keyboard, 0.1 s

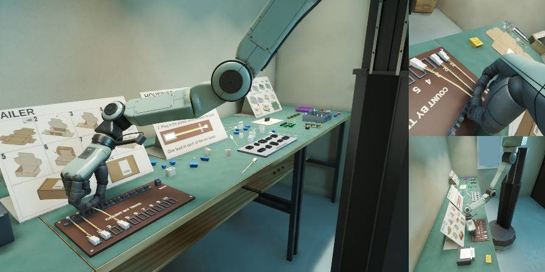R -302 355 610, -3 99 -13, -50 -13 -86, 0, tips 25 50 128, 27 63 130, 8 54 76, -14 51 68. Base. Camera 1157, 0 26 96, 100 2 0

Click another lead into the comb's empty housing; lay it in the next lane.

> a1 r7 w2 k1
